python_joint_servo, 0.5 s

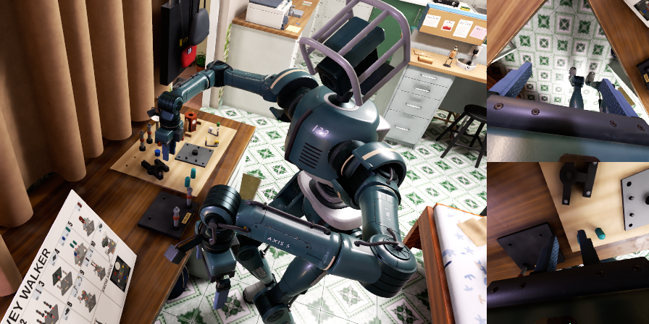R joints 73 59 -76 105 81 -91 88, 447 -287 147, 0 0 -100, -69 -73 0, 32. L joints 106 53 -95 89 99 -98 36, 496 309 292, 0 0 -100, 0 -100 0, 110. Torso joints 374. Base. Camera 672 685 930, -37 -69 -62, -92 37 15
right.servo_j([1.268, 1.031, -1.326, 1.834, 1.418, -1.590, 1.537])
right.gripper.move(0.032)
left.servo_j([1.850, 0.933, -1.652, 1.549, 1.735, -1.717, 0.622])
left.gripper.move(0.110)
torso.move(0.374)
base.move(0.000, 0.000, 0.000)

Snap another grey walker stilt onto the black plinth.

right.servo_j([1.264, 1.135, -1.317, 1.539, 1.445, -1.541, 1.195])
left.servo_j([1.848, 0.934, -1.653, 1.551, 1.734, -1.715, 0.623])
torso.move(0.375)
